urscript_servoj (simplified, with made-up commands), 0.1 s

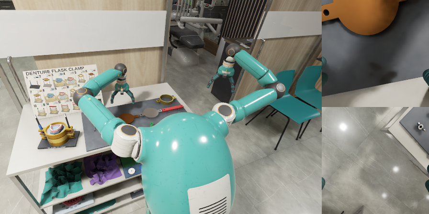R joints 131 118 -71 118 120 -114 -12, 324 -411 262, 0 0 -100, 67 74 0, 126, tips 0 -75 146, 12 74 147, -12 74 147. L joints 112 54 -71 82 -85 95 129, 581 144 92, 0 0 -100, 26 97 0, 124, tips 0 71 146, 12 -70 147, -12 -70 147. Torso joints 386. Base. Camera -388 327 810, 71 -34 -61, -38 -92 8
right: servoj([2.2892, 2.0612, -1.2314, 2.0584, 2.0960, -1.9906, -0.2178])
right: rq_move(0)
right: set_thumb([0.000, -0.075, 0.146])
right: set_index([0.012, 0.074, 0.147])
right: set_middle([-0.012, 0.074, 0.147])
left: servoj([1.9569, 0.9451, -1.2325, 1.4384, -1.4885, 1.6511, 2.2444])
left: rq_move(5)
left: set_thumb([0.000, 0.071, 0.146])
left: set_index([0.012, -0.070, 0.147])
left: set_middle([-0.012, -0.070, 0.147])
set_torso([0.386])
set_base([0.000, 0.000, 0.0000])

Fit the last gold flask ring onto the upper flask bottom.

right: servoj([2.2891, 2.0626, -1.2315, 2.0584, 2.0959, -1.9903, -0.2190])
left: servoj([1.9574, 0.9441, -1.2327, 1.4388, -1.4885, 1.6517, 2.2449])
left: rq_move(4)
left: set_thumb([0.000, 0.071, 0.145])
left: set_index([0.012, -0.070, 0.146])
set_base([0.000, -0.002, -0.0625])
